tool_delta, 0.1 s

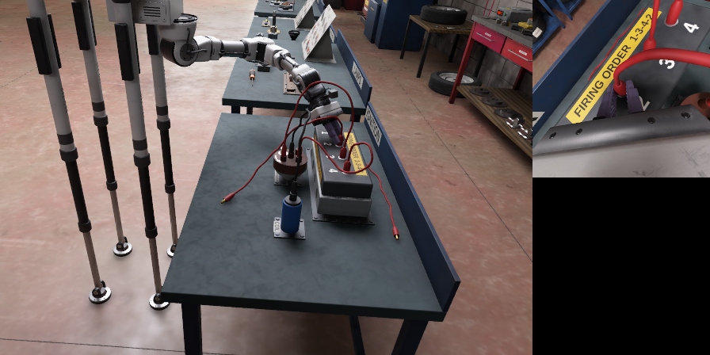R 277 582 1198, 48 70 -52, -73 0 -68, 18. Base. Camera 1502, 3 53 85, 100 -6 0

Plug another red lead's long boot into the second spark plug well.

R502500498500500500510 B500500500
